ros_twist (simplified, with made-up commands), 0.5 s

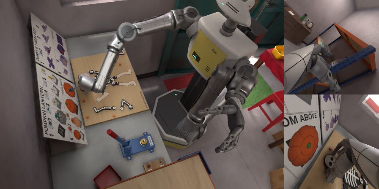R 763 -299 28, -1 -2 -100, -20 -98 2, 33, tips 14 17 124, 17 85 125, 7 47 74, -11 45 65. L 555 379 574, 99 -14 -3, -14 -99 8, 104, tips 9 10 133, 25 -112 135, 7 -113 135, -11 -113 131. Base. Camera 899 434 1108, -34 -40 -85, -85 51 11

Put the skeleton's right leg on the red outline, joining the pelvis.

right_twist: {linear: {x: -0.001, y: 0.000, z: 0.028}, angular: {x: 0.00, y: 0.00, z: 0.00}}
right_gripper: {position: 0.032}
right_thumb: {thumb_x: 0.000, thumb_y: 0.000, thumb_z: 0.000}
right_index: {index_x: -0.002, index_y: -0.001, index_z: -0.001}
right_middle: {middle_x: 0.000, middle_y: 0.000, middle_z: 0.007}
right_ring: {ring_x: 0.000, ring_y: -0.004, ring_z: 0.006}
left_twist: {linear: {x: 0.000, y: 0.000, z: 0.000}, angular: {x: 0.00, y: 0.00, z: 0.00}}
left_gripper: {position: 0.104}
left_thumb: {thumb_x: 0.000, thumb_y: 0.000, thumb_z: 0.000}
left_index: {index_x: 0.000, index_y: 0.000, index_z: 0.000}
left_middle: {middle_x: 0.000, middle_y: 0.000, middle_z: 0.000}
left_ring: {ring_x: 0.000, ring_y: 0.000, ring_z: 0.000}
cmd_vel: {linear: {x: 0.000, y: 0.000}, angular: {z: 0.000}}
